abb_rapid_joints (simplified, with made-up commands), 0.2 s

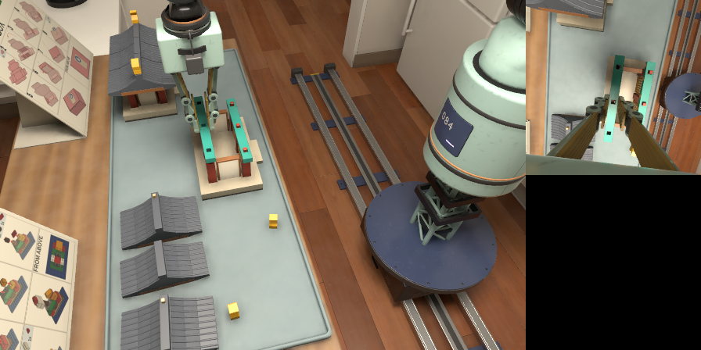R joints 4 41 104 0 36 86, 797 -57 151, 0 0 -100, -100 0 0, 21. Torso joints 151. Camera 820 652 771, -15 -63 -76, -97 23 0
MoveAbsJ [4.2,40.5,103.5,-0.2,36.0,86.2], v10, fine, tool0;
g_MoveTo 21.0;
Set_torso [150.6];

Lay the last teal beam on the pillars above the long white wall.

MoveAbsJ [4.2,40.9,103.6,-0.2,35.4,86.2], v40, fine, tool0;
g_MoveTo 13.2;
